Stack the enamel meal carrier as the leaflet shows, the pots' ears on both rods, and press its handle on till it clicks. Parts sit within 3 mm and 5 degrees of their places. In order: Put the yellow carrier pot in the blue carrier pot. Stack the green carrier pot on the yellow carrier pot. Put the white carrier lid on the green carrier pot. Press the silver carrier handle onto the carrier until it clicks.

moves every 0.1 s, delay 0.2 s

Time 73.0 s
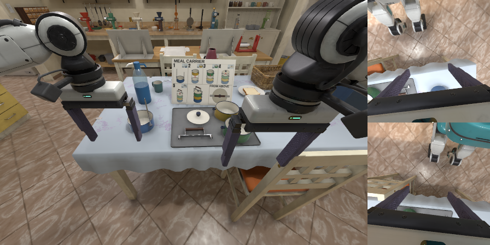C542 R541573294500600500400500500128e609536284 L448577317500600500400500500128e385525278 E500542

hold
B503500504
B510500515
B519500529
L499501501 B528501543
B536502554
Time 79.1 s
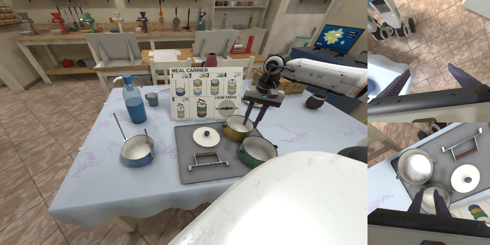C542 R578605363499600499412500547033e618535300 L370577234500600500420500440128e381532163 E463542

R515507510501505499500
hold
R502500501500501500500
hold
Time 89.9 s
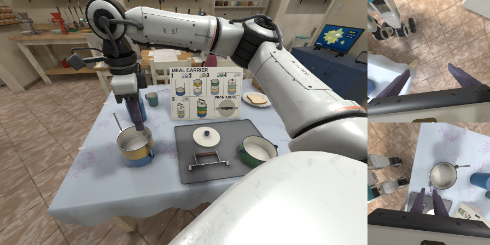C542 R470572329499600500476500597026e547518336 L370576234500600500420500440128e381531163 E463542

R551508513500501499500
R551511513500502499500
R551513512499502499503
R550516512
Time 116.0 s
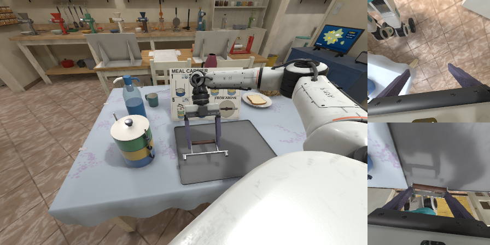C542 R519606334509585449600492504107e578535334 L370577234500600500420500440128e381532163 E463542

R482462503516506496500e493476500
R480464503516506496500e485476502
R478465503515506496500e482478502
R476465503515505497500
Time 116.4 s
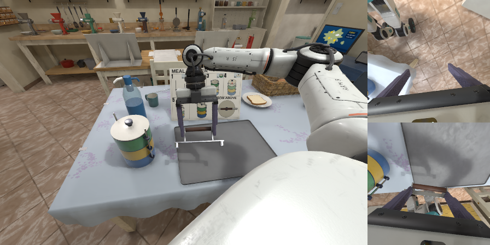C542 R511589336510595471599487493107e575525334 L370577234500600500420500440128e381532163 E463542

R474466503516505497500
R472467503517506497500
R470470503516506497500e465471497
R469472503516505497500e463466492
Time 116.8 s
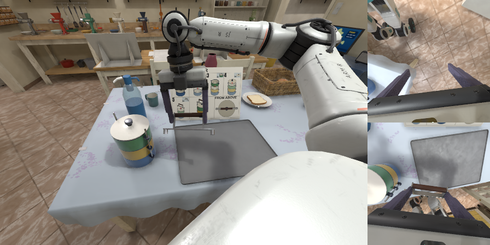C542 R500574337514599493597486481107e563515334 L370577234500600500420500440128e381531163 E463542

R467476503516505497500e460465487
R466481503516506497500e458466483
R465486503517506497500e455473482
R464491502517505497500e453477479
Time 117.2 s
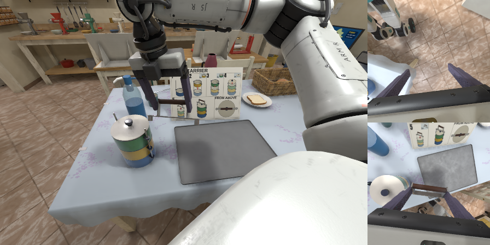C542 R486562338519597516594486470107e546500329 L370577234500600500420500440128e381531163 E463542

R463496502516505497500e451481475
R461500502516505497500e449490474
R460505502517505497500
R460508502517505497500
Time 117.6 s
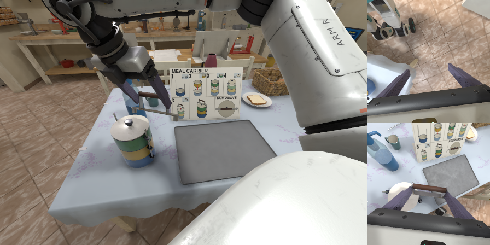C542 R470559340527589537590490458107e524493319 L370577234500600500420500440128e381532163 E463542

R462508502515505497500
R467507501513504498500
R476506501510503499500
R486504501507501499500
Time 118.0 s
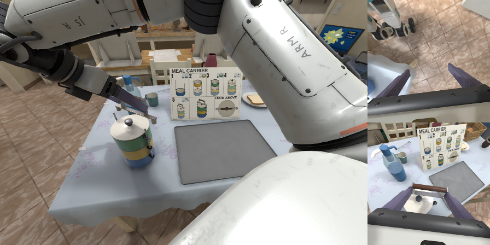C542 R453562340535577554586496449107e502498307 L370577234500600500420500440128e381531163 E463542

R494502501
R498500501501500500500
R500500500
hold
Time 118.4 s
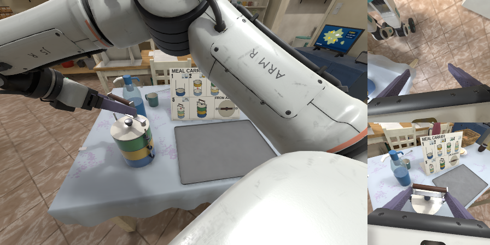C542 R448564340537571560585500448107e497501304 L370577234500600500420500440128e381531163 E463542

hold
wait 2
R501504499
R501509499
R501511500
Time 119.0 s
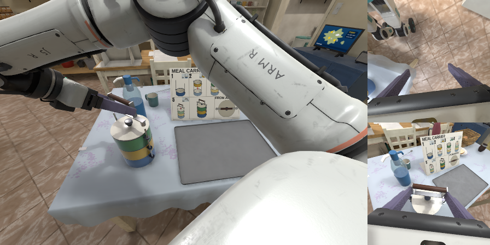C542 R448564340537571560585500448107e497501304 L370577234500600500420500440128e381532163 E463542

R500509500
R500509499
R500509499
R500509500
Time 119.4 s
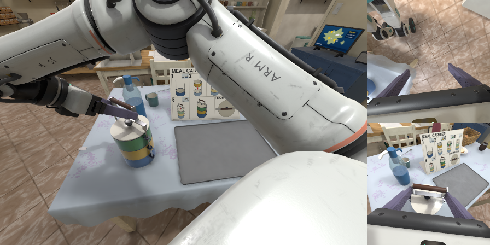C542 R448569340537571560585500447107e496503305 L370577234500600500420500440128e381532163 E463542

R499507500
hold
R500501499
hold
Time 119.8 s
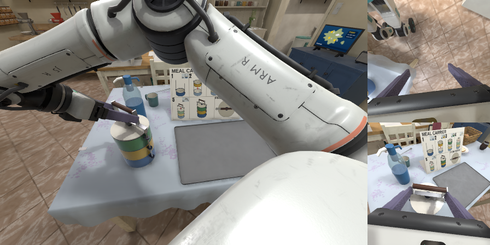C542 R448572340537571560585500448107e496504305 L370577234500600500420500440128e381532163 E463542

hold
R500505500
R500509500
R500513500
R500517500
hold
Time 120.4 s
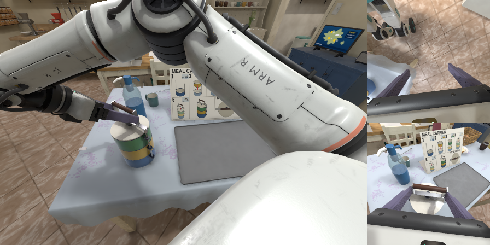C542 R448572341537570561585500448107e495505305 L370577234500600500420500440128e381532163 E463542

R500515499497500501500
R500511499
R500505499
R500500499
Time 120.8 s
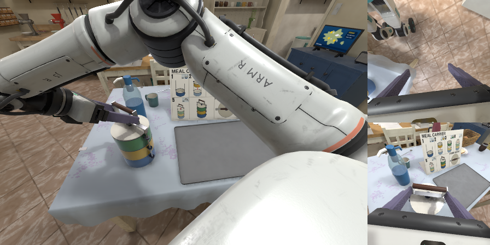C542 R448572341538569562585501447107e495505305 L370577234500600500420500440128e381532163 E463542

R500495499
R500494499
hold
hold
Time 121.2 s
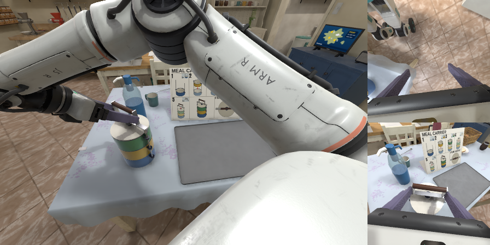C542 R448572340537571560585500448107e496504305 L370577234500600500420500440128e381531163 E463542

hold
hold
R500497499
R500498499
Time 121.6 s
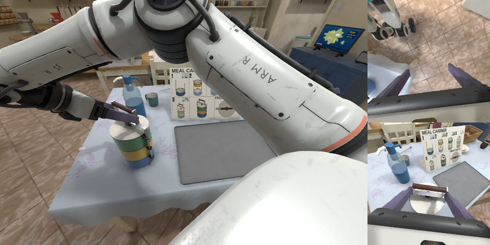C542 R448571340537572559585500448107e496504305 L370577234500600500420500440128e381531163 E463542

R500500499
R500500500501500499521
R500501500
hold
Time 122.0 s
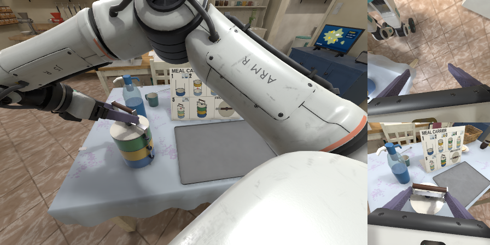C542 R448572340537572559585500448107e496505305 L370577234500600500420500440128e381531163 E463542

hold
R500501499500500500500
R500501499
hold
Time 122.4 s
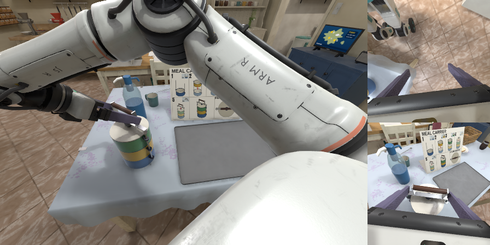C542 R448572340537571560585500447128e496505305 L370577234500600500420500440128e381532163 E463542

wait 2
R498497497
R496491493
R494483486
R494477479
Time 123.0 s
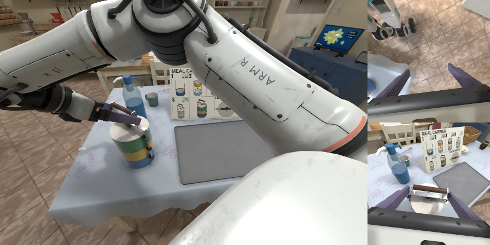C542 R448571339537571559585500447128e495504304 L370577234500600500420500440128e381531163 E463542

R502472473
R511469471
R516471472e512474490
R515476476e512473485
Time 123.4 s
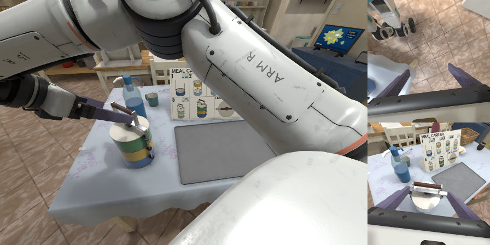C542 R447560329537571560585500448128e497497300 L370577234500600500420500440128e381532163 E463542

R511483482e508481487
R506489489
R503495495
R501499499
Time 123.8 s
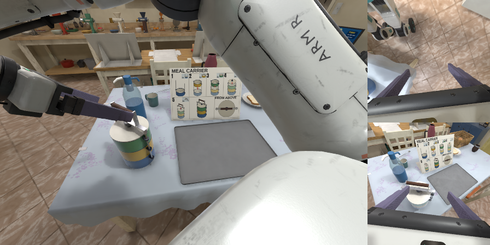C542 R453551320536571560585500448128e500489295 L370577234500600500420500440128e381532163 E463542

hold
hold
hold
hold
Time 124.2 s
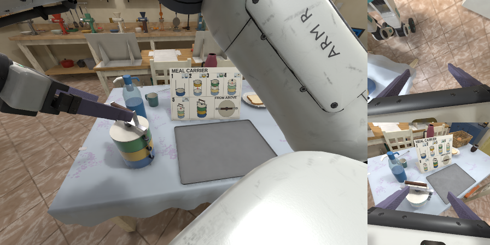C542 R453550319537571559585500447128e501489295 L370577234500600500420500440128e381531163 E463542

hold
hold
hold
hold
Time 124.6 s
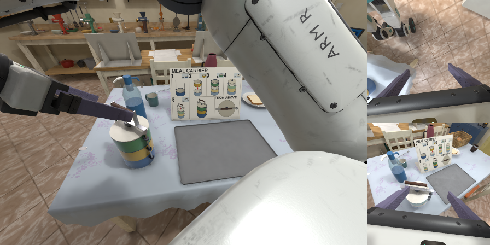C542 R453550320537571559585500447128e500489295 L370577234500600500420500440128e381531163 E463542

hold
hold
hold
hold
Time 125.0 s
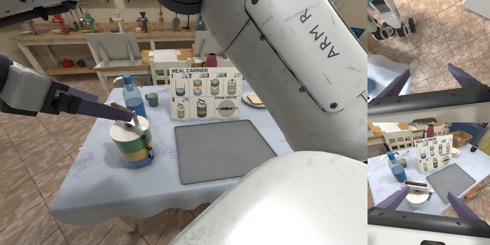C542 R453550320537571559585500447128e500489295 L370577234500600500420500440128e381531163 E463542

done
